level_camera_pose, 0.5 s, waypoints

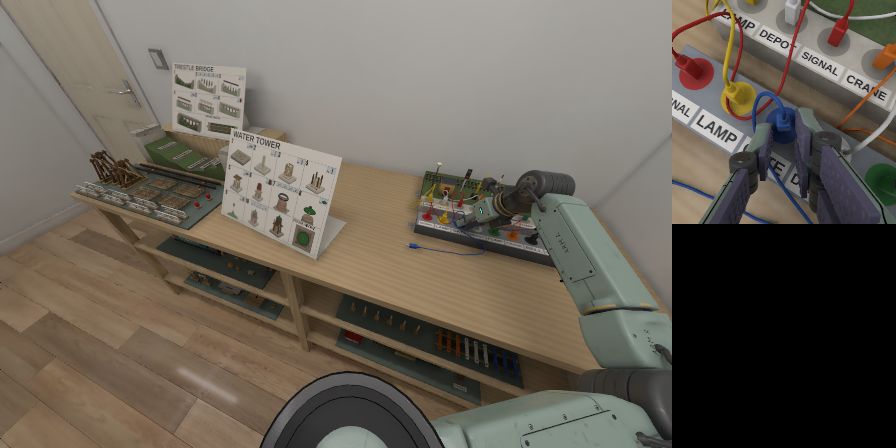R 403 467 513, -9 85 52, 99 0 16, 18. Base. Camera 535, 0 68 73, 100 0 0
R601617378491585552599500516018 B500500500

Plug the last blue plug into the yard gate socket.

R601604374495587550599499511018
